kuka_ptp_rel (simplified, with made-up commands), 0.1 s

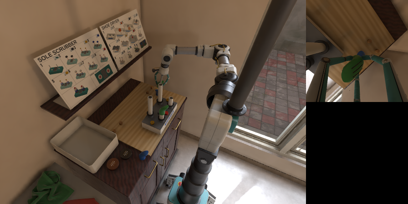R joints 73 80 -76 100 -99 78 -87, 494 -442 153, 19 -3 -98, 28 -95 9, 33, tips 0 -21 198, 19 13 199, -21 13 199. Torso joints 500. Base. Camera 44 551 1019, 33 -64 -69, -89 -46 0

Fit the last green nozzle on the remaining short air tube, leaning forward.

PTP_REL {A1 -0.05, A2 2.29, A3 0.62, A4 3.86, A5 1.28, A6 0.33, A7 -2.47}
GRIP(18.2)
